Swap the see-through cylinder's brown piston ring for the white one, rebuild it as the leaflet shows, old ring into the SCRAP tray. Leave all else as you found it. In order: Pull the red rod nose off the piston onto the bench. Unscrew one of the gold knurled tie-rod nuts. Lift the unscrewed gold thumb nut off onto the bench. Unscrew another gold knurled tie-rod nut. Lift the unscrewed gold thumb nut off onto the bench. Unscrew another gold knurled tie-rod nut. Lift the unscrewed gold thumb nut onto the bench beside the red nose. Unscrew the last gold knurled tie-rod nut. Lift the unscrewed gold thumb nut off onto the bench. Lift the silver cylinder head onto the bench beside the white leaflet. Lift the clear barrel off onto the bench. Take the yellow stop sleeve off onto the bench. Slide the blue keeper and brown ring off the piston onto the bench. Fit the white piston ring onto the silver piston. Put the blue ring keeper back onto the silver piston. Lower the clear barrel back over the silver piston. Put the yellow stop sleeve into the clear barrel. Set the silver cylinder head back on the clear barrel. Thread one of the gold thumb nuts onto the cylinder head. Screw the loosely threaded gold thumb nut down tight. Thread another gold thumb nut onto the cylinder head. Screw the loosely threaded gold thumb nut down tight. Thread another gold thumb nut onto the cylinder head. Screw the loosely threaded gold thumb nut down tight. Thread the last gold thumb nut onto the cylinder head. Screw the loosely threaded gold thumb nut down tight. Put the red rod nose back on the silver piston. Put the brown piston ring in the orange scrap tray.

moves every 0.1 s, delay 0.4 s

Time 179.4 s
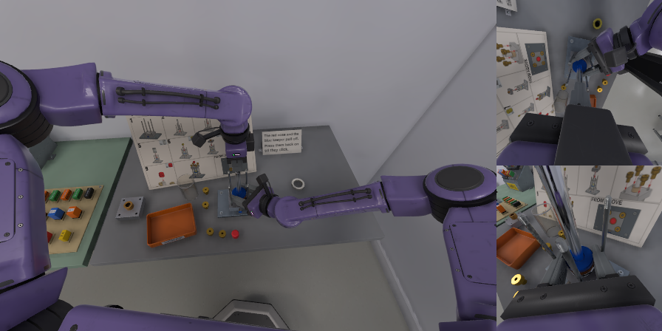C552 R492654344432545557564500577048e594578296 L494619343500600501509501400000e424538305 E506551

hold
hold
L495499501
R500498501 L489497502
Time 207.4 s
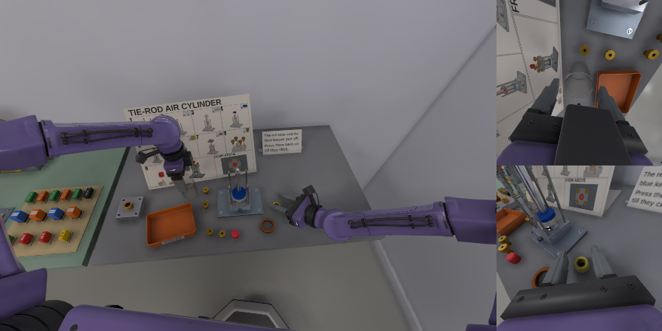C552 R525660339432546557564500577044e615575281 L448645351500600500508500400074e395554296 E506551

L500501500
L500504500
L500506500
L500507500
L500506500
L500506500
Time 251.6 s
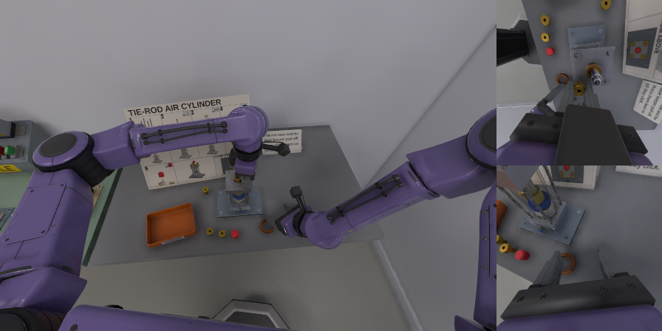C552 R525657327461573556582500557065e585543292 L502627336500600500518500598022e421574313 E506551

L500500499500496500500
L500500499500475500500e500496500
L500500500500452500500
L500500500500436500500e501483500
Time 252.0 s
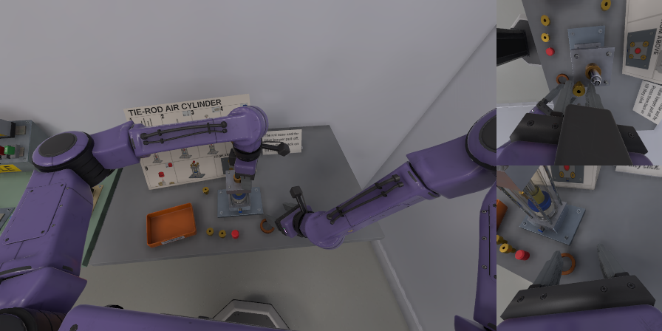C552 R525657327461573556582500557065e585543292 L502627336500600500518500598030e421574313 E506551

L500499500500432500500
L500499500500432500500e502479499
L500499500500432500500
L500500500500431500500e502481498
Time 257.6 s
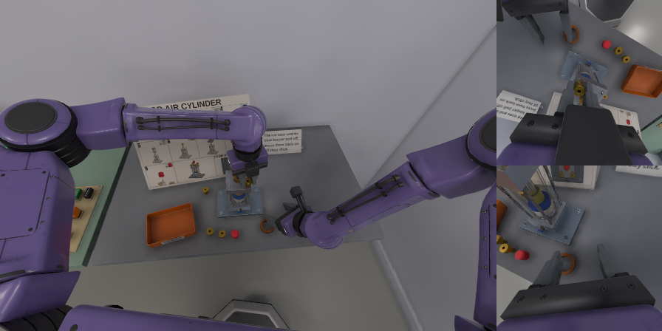C552 R525657327461573556582500557065e585543292 L501627336500600500402500479022e422557311 E506551

L500501499500569500500
L500501499500569500500e498522501
L500501499500564500500
L499501500500544500500
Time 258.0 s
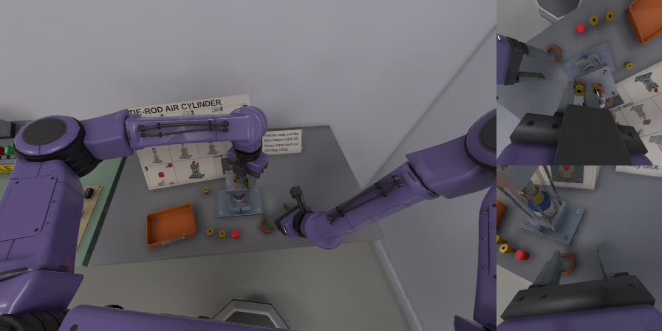C552 R525658327461573556582500557065e585543292 L501628336500600500422500563022e421566312 E506551

hold
hold
hold
L500501500500500500510
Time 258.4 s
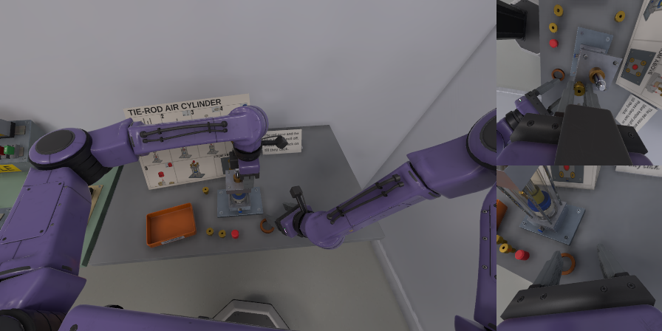C552 R525657327461573556582500557065e585543292 L501627336500600500500500600022e421573313 E506551

L499501500500500500508
L500500499
hold
L501499499501496500500e501503500
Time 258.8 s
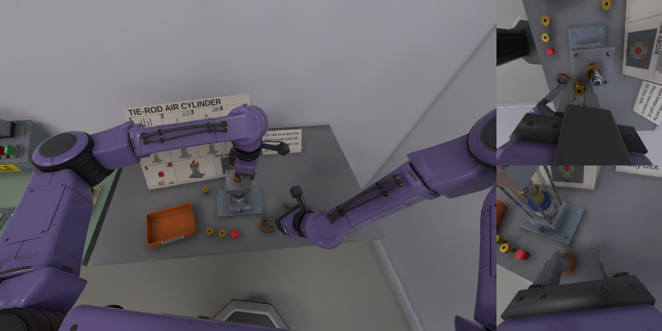C552 R525657327461573556582500557065e585543292 L501627336500600500518500598022e421574313 E506551

L500500500501476500500e499496500
L500500500500453500500
L500500500500438499500e500482500
L500499500500434499500
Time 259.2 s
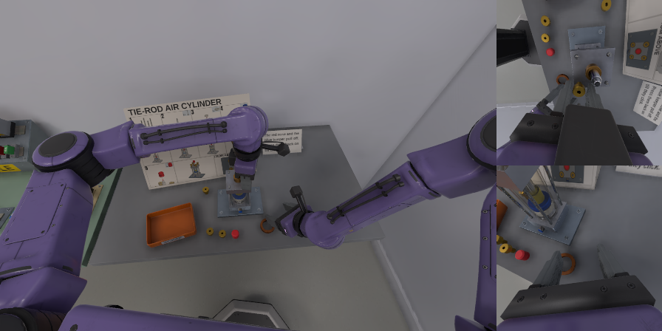C552 R525657327461573556582500557065e585543292 L501627336500600500518500598030e421574313 E506551

L500500500500434500500e501480499
L500499500500434500500
L500499500500434500500e502480498
L500499500500434500500
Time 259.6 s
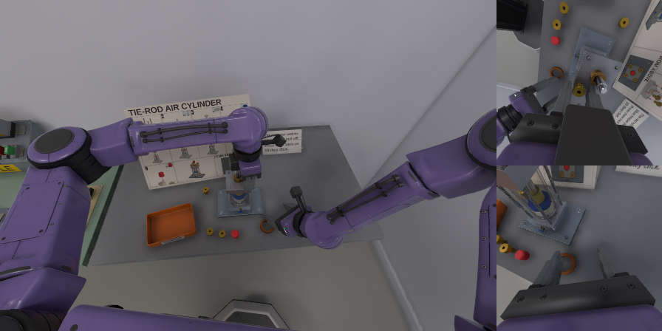C552 R525657327461573556582500557065e585543292 L502628336500600500469500595030e421571313 E506551

L500500499500434500500e504482498
L500500500500434499500
L500500500500434499500e504482497
L500499500500434500500
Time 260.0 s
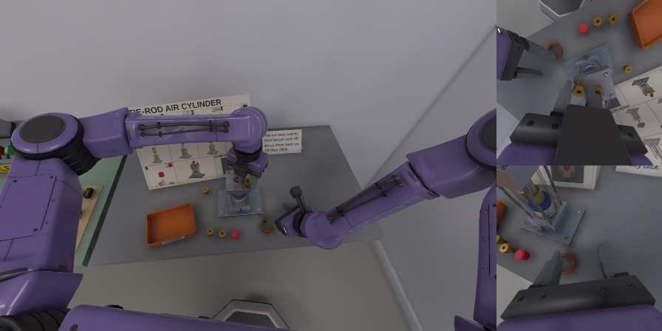C552 R525657327461573556582500557065e585543292 L501628336500600501407500538030e421562312 E506551

L500499499499434500500
L500499500500434500500e508476494
L500500500500434500500
L500500500500434500500e510480494
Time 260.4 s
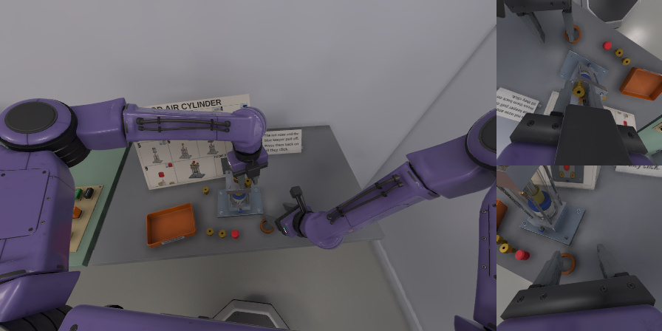C552 R525657327461573556582500557065e585543292 L501628336500600501411501454030e423555311 E506551

L500499500500433499500
L500499500500434499500e512478492
L500500500500434500500
L500500500499434500500e516478490
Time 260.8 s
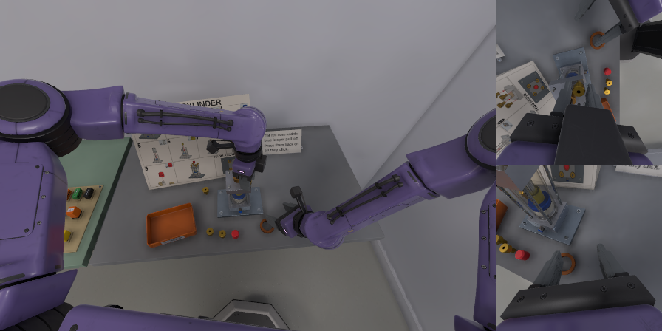C552 R525657327461573556582500557065e585543292 L501628336500600501477501403030e426546309 E506551

L500500500500434500500
L500499500500434499500e518479488
L500499500500434500500
L500499499500434499500e521481486
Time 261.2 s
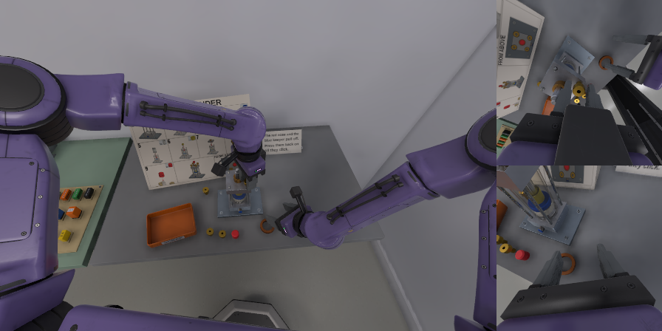C552 R525658327461573556582500557065e585543292 L501628336500600501560500420030e431538306 E506551

L500500500500434500500
L500500500500434500500
L500500500500434500500e526484483
L500499500500434499500
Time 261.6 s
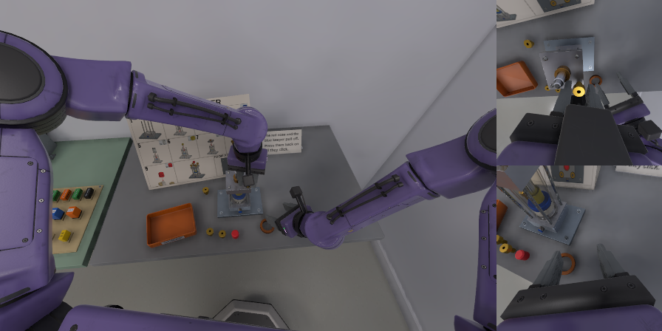C552 R525658327461573556582500557065e585543292 L501628336500600500600500494030e438529301 E506551

L500500500500434499500
L499500500500438500500e526491483
L500500500500458500500
L500499500500481500470
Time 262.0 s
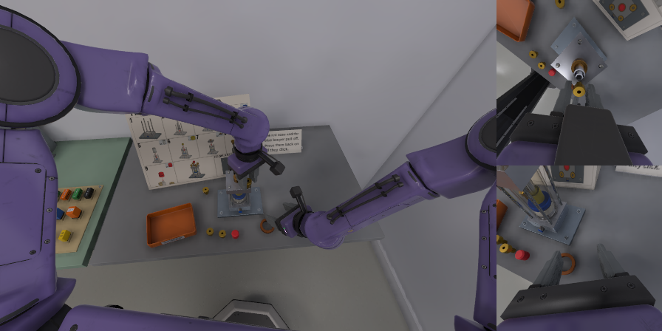C552 R525657327461573556582500557065e585543292 L501628336500600500569500572030e448522295 E506551

hold
L499500500
hold
L499500500500505500500
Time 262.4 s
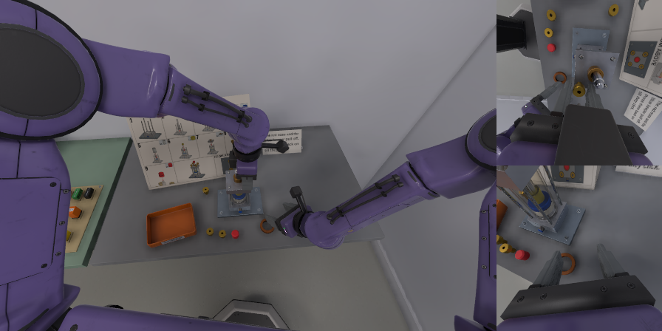C552 R525657327461573556582500557065e585543292 L501628336500600500499500600030e457519289 E506551

L499500499500525500500
L499500499500547500500
L499500499500562500500e473510518
L499500499500566500500
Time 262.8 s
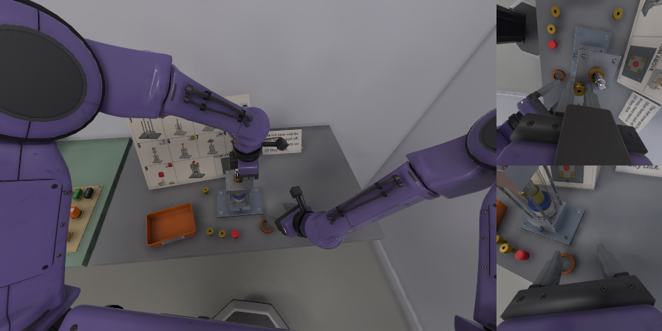C552 R525657327461573556582500557065e585543292 L502627336500600500495500600022e458519289 E506551

L499500500500566500500e470516520
L500500500500566500500
L500500500500566500500e472521518
L500500500500566500500
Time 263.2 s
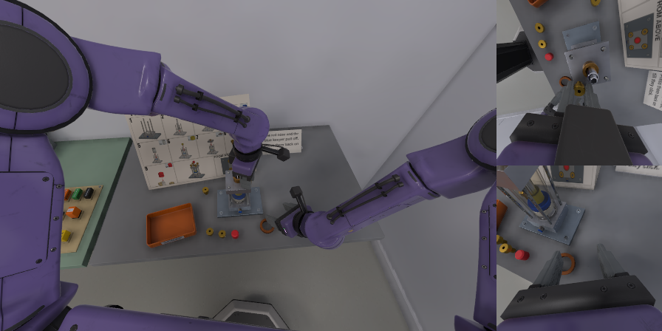C552 R525657327461573556582500557065e585543292 L501628336500600500543500590022e452520292 E506551

L500500500499566500500
L500500500499566500500e478524515
L500500500500566500500
L500500500500567500500e481525513
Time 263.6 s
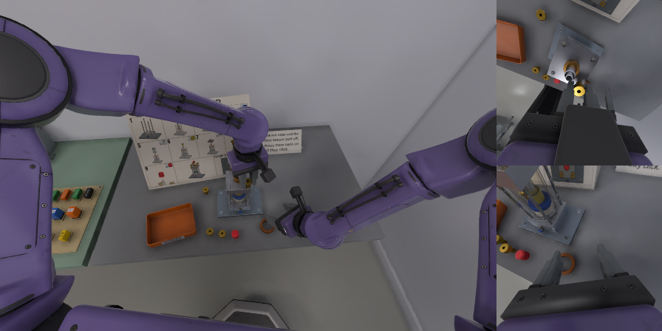C552 R525657327461573556582500557065e585543292 L501628336500600501597500525022e442526299 E506551

L500500500500567500500
L500500500500566500500e485525510
L500500500500566500500
L500500500500566500500e488525508
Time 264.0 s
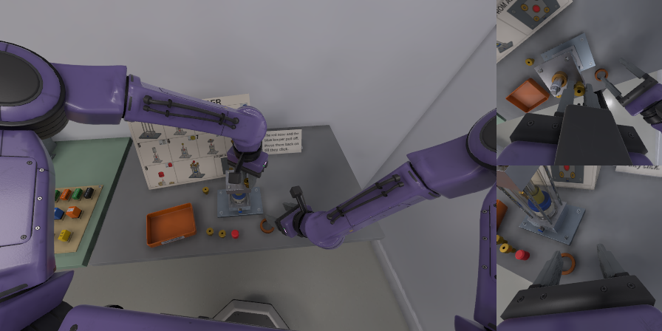C552 R525657327461573556582500557065e585543292 L501627336500600500582500442022e433535304 E506551

L500500499500566500500
L500500499500566500500e490523506
L500500499500567500500
L500500499500567500500e493524505
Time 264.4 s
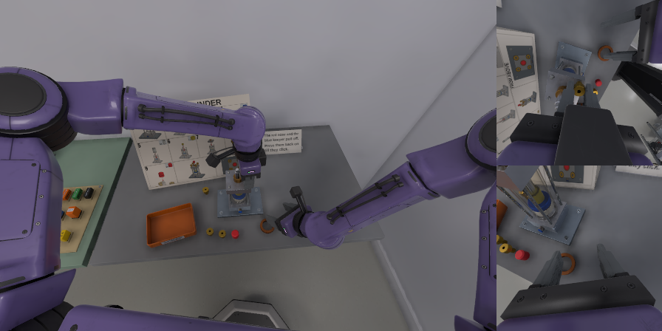C552 R525657327461573556582500557065e585543292 L501628336500600500508500400022e427544308 E506551

L500500499500566500500
L500500499500566500500e495525504
L500500499500567500500
L500500499500567500500
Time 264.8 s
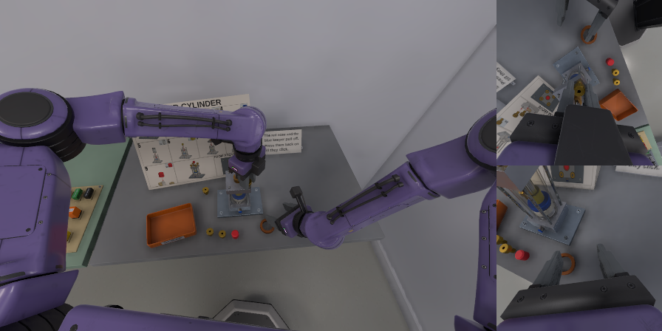C552 R525658327461573556582500557065e585543292 L501628336500600500429500430022e424552310 E506551

L500500499500566500500e497521502
L500500499500566500500
L500500499500566500500e498521501
L500500499500567500500
